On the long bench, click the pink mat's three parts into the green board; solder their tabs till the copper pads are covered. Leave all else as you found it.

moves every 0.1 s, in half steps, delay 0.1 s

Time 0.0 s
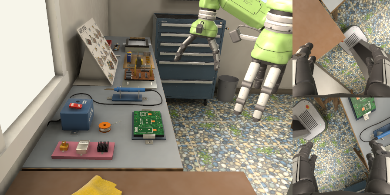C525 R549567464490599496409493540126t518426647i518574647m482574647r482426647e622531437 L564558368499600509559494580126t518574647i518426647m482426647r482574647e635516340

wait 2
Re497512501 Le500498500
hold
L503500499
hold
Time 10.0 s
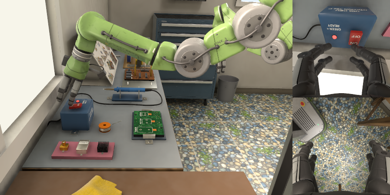C525 R583594542490599501440493579126t518426647i518574647m482574647r482426647e633559484 L437592435461592507503509400044t518529646i518470647m482470647r482530647e535549413

Lt501502500
Lt501502501
L503508499t501505501i500497500m500497500r500503500
L503488497t501510501i500494500m500494500r500506500
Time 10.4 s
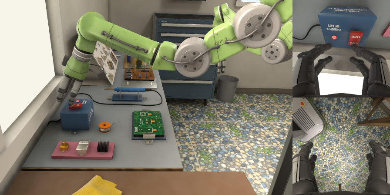C525 R583594542490599501440493579126t518426647i518574647m482574647r482426647e633559484 L437592435461592506503508400044t518530646i518470647m482470647r482530647e535549413

L503468493500500500500t501511501i500494500m500494500r500506500
L511460474t500507500
L522472451499500502500t499500500
L533490419497500503500t499497500
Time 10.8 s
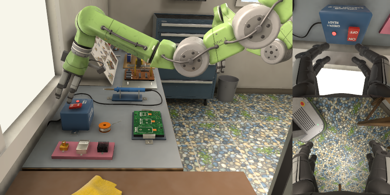C525 R582594542490599501440493580126t518426647i518574647m482574647r482426647e633559484 L438588433462592506503508400060t519540647i518464646m482464646r482536646e535549412

L540502397495500502500t500497500
L544520388493500501500
L542536392491500501500
L543552401491500501500
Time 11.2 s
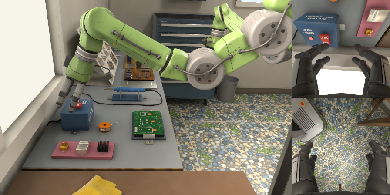C525 R583594542490599501440493579126t518426647i518574647m482574647r482426647e633559484 L445588413460591504502505400058t518537647i518464646m482464646r482536646e543555404

L544556414
L534552438496500500500
L522540462
L511522483
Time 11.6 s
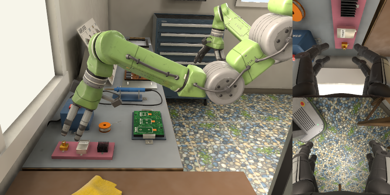C525 R583594542490599501440493579126t518426647i518574647m482574647r482426647e633559484 L454599395459591500502501400058t519537647i518464646m482464646r482537646e553562398

hold
hold
hold
hold
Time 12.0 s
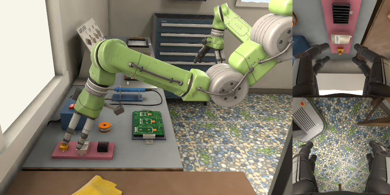C525 R583594542490599501440493579126t518426647i518574647m482574647r482426647e633559484 L455602392459591499502500400058t519537647i518464646m482464646r482537646e555563397

hold
L502496501
hold
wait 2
L503512503
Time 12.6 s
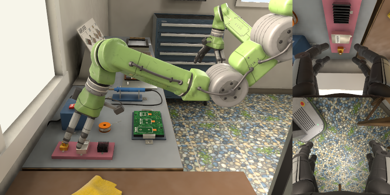C525 R583594542490599501440493579126t518426647i518574647m482574647r482426647e633559484 L455602392459591499502500400058t519537647i518464646m482464646r482537646e555563397

L503526503
L503530503
L502526501
L502516501
